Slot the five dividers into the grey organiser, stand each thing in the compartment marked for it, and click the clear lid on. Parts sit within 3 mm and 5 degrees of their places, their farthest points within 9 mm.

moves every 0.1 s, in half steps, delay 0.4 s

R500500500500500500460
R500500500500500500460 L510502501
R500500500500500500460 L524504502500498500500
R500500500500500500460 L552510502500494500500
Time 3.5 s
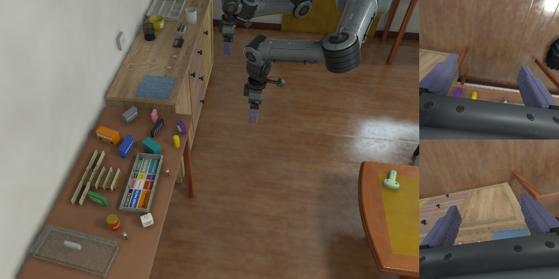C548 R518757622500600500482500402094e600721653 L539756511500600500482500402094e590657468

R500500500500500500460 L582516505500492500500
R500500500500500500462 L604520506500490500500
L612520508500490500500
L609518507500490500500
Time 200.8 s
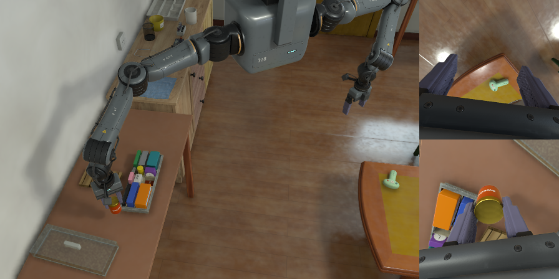C548 R406795436499600500410499457042e429702502 L665811571500600500586500550094e694700626

R560504602502540499500e485482585
R553506589501538497500e493486571
R534514557501524497500e496498544
R514518524502512499500
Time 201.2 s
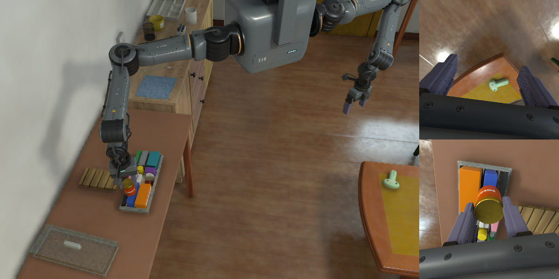C548 R418794457499600499401499485042e419699525 L665811571500600500586500550094e694700626

R505512504
hold
hold
hold
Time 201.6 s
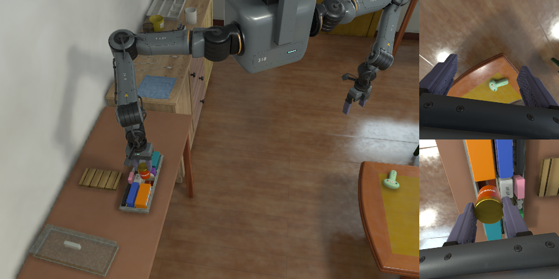C548 R428796475500600500401500511042e417697541 L665811571500600500586500550094e694700626

R500500500
hold
hold
R500508500
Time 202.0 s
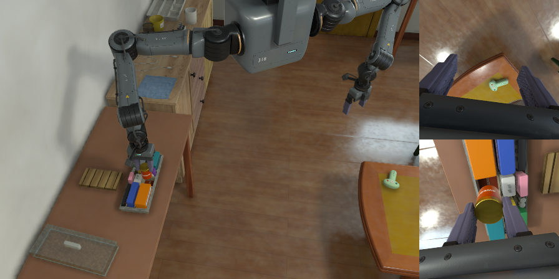C548 R429797476500600500401500513042e417697541 L665811571500600500586500550094e694700626

R502518499
R502534499
R500546500
R500544500
R500538500
R499532498
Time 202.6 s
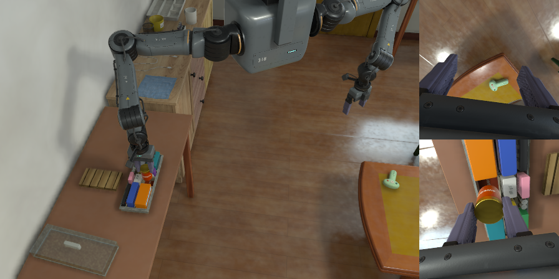C548 R429800476500600500401500513042e417697540 L665811571500600500586500550094e694700626

R500528500e499510491
R500522500
R500512500
R500504500
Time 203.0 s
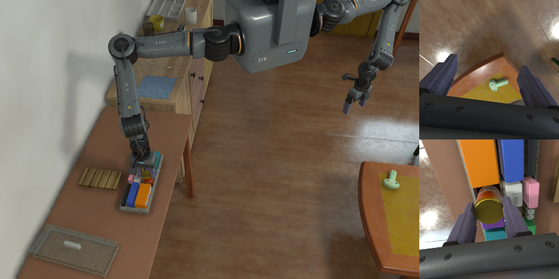C548 R429810475500600500401500513042e418698535 L665811571500600500586500550094e694700626

hold
hold
R500500500500500500514
hold
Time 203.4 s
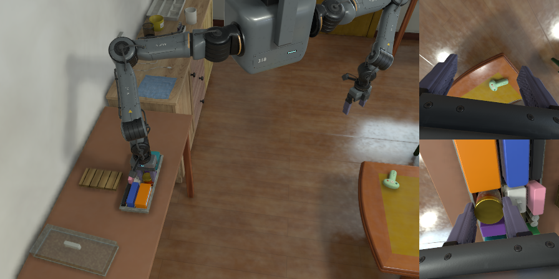C548 R429814475500600500401500513042e418699533 L665811571500600500586500550094e694700626

hold
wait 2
R500496500
R500488500
R498474501
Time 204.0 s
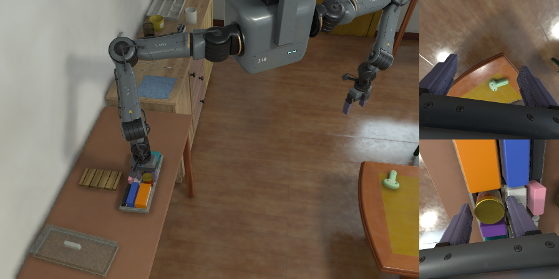C548 R429814475500600500401500513056e418699533 L665811571500600500586500550094e694700626

R498464501500500500531
R500466500
R500474500
R500486500
R500494500
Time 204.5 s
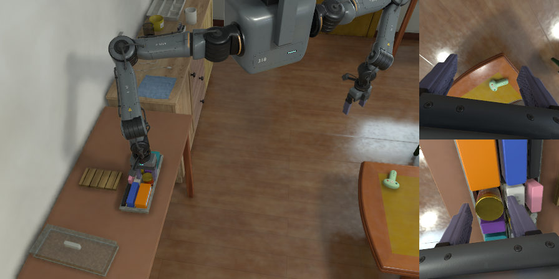C548 R429811476500600500401500513056e418699535 L665811571500600500586500550094e694700626

hold
hold
hold
hold
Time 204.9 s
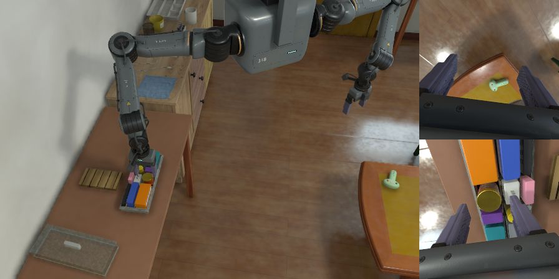C548 R429805475500600500401500513070e417697537 L665811571500600500586500550094e694700626

B500500505
B500500519
B500500537
B500500549
B500500551
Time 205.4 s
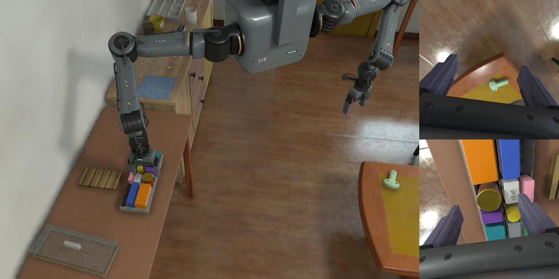C548 R429805476500600500401500513087e417697537 L665811571500600500586500550094e694700626

B499500544
B499500528
hold
R500500500
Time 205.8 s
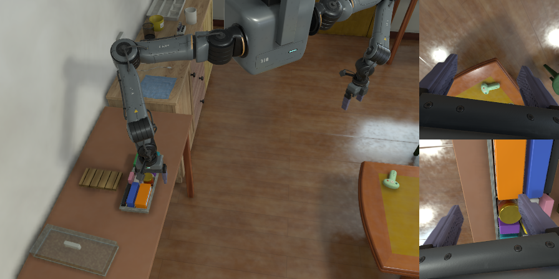C548 R440805463500600500400500503087e422697524 L665811582500600500581500559094e688700640

hold
hold
hold
hold
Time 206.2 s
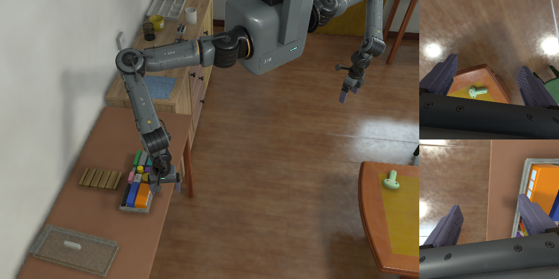C548 R451805454500600500400500493087e427697512 L664811593500600500575500566094e681700652

R499488498
R492478495496502500500
R465474476488506500500
R437474456483508499500
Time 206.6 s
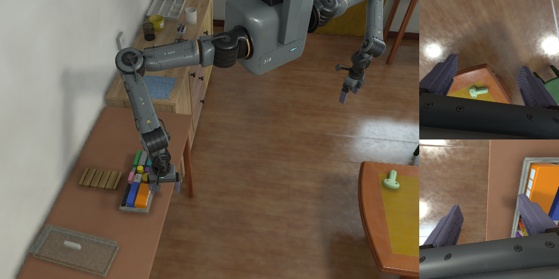C548 R450805454500600500400500494087e427697512 L664811592500600500575500566094e682700651

R419470441478510499500e495500526
R412470438477510500500e495506524
R410470439475510501500e496506521
R409470437475510501500e496502514
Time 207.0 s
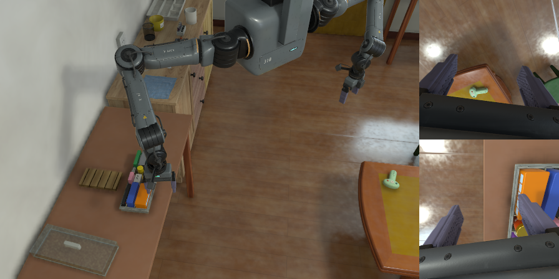C548 R445800450500600494400500497087e426696516 L665811592500600500575500566094e682700651

R409470437475510501500e501504502
R411470436476510503500e501506495
R412468438476512503500e500512493
R409468437476512503500
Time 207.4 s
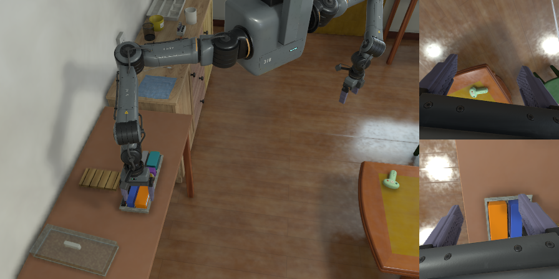C548 R425794437499597477400500504087e425697521 L664811592500600500575500566094e682700652

R409470437474510504500
R409468437475510505500
R409466440477512504500
R410468439477510504500e516518456
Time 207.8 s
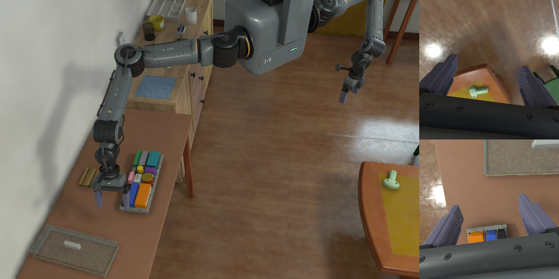C548 R405787423495591460401501513087e425698520 L664811592500600500575500566094e682700652

R416470441478510506500e516524449
R423474445478510506500e518518445
R444480461484508505500
R468488477490504503500
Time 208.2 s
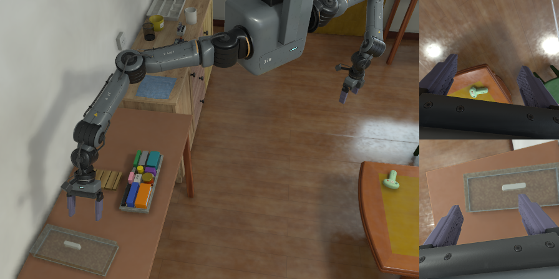C548 R385780410489583445402501521087e427700513 L664811592500600500575500566094e682700651

R486498488
hold
R500500500
hold
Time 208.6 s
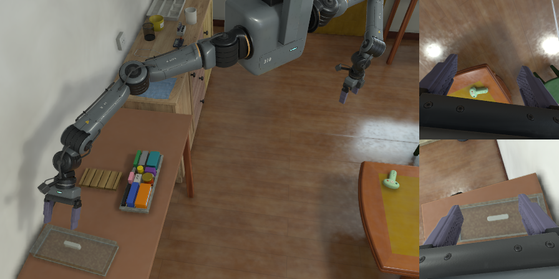C548 R370774400483574435404500526087e431703502 L664811592500600500575500566094e682700651

hold
R500502500
R500510500e500508500 L500508500e499508503
R502522499e499522503 L500522500e499520503
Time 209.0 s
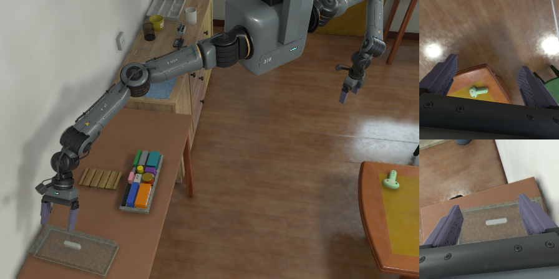C548 R369774399482573434404500526087e432704500 L664811592500600500575500566094e682700651

R500534500e499536503 L500534500e500536500
R500544500e500548500 L500544500e500546500
R500552500e502550499 L500554500e501550497
R500554500e501546497 L500554500e502546496
R500550500e502544499 L500548500e501544497
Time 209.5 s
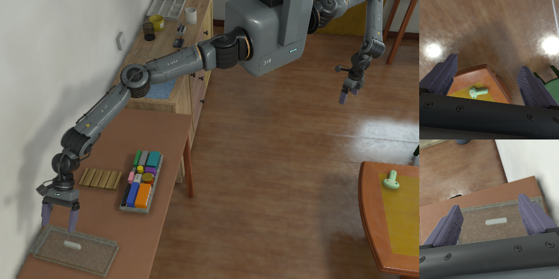C548 R369777399482573434404500526087e432706500 L664814592500600500575500566094e682702651

R500544500e500544500 L500544500e500544500
R500544500e500544500 L500544500e500544500
R500544500e500544500 L500544500e500544500
R500544500e500544500 L500542500e498544501
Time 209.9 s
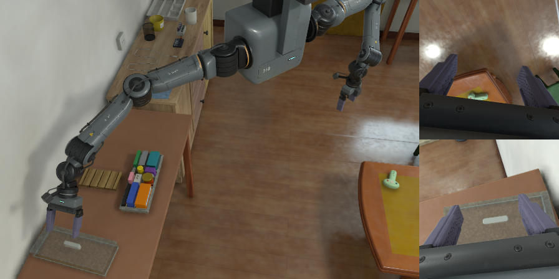C548 R369788399482573434404500526087e432717500 L664825592500600500575500566094e682713651

R500538500e498542501 L500536500e498542504
R500524500e498536504 L500526500e495534508
R500510500
hold
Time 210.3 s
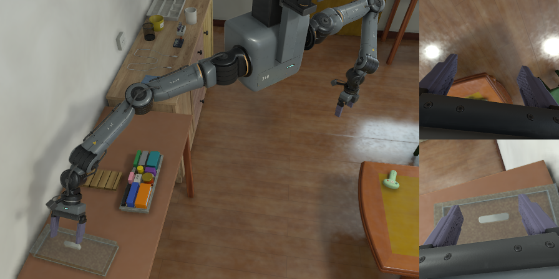C548 R369798399482573434404500526087e432727500 L664835592500600500575500566094e682723651

hold
hold
hold
R499508503
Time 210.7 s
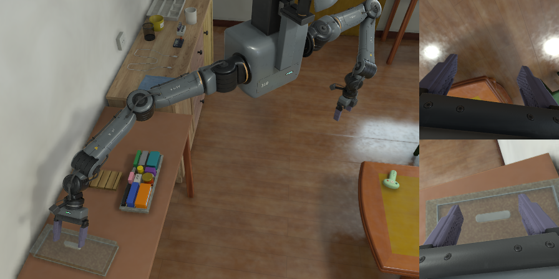C548 R369804399482573434404500526087e432734500 L664841592500600500575500566094e682730652

R499514503500502500500
R499522503
R499528503
R498526501
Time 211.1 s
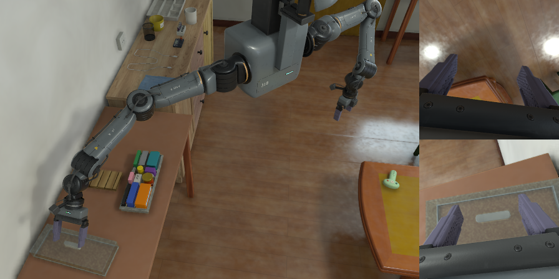C548 R369804399482573434404500526087e432734500 L664841592500600500575500566094e682730651

R500520500500500500464
R502512499
R500506500
R498504501
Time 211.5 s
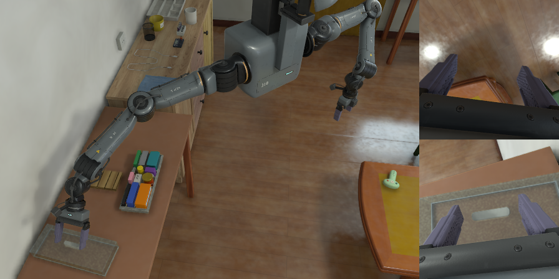C548 R369809400481573434404500527087e432735500 L664841592500600500575500566094e682730651

hold
hold
hold
hold
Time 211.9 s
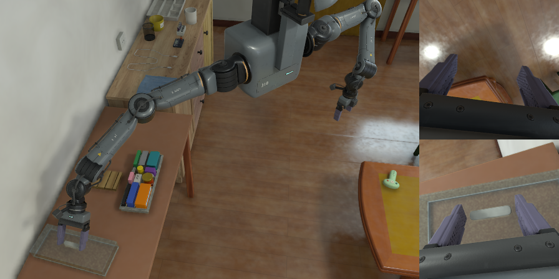C548 R369811400481573434404500527070e433736499 L664841592500600500575500566094e682730651

R500496500
R500488500
R500468500
R500448500
R502426503
R507416512500494500500
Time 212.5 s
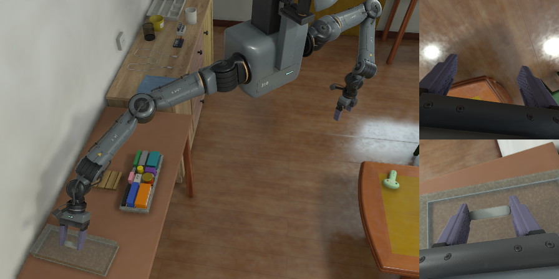C548 R369811400481573434404500527061e433736499 L664841592500600500575500566094e682730651

R527436533500476500500e478476557
R546466554499458498500
R555488570499452498500
R558498575500450500500
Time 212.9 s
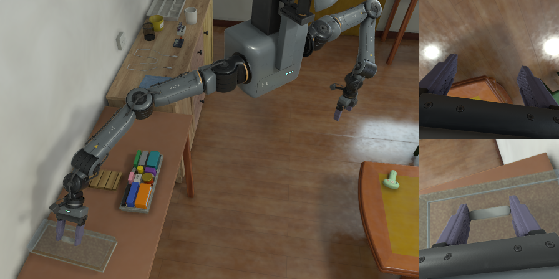C548 R369800400481573435404500527061e431732502 L664841592500600500575500566094e682730651

R560500574499448498500
R560502574499448498500
R559502576499450498500
R559502579501450497500e500478535
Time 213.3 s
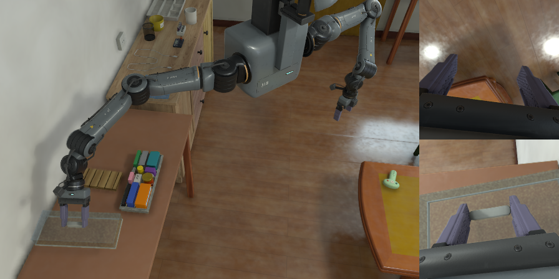C548 R377791411498573432400500502061e426726517 L664841592500600500575500566094e682730651

R557502580502450499500
R558502578500450500500
R557504580501448497500
R555502581501448497500
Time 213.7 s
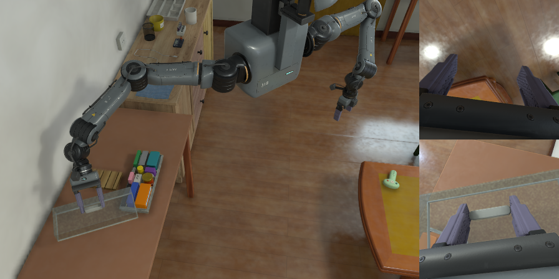C548 R391791427524573436407499464061e425721530 L664841592500600500575500566094e682730651

R555502581502450499500
R556502583502450499500
R554502584501450497500
R552502583501450497500
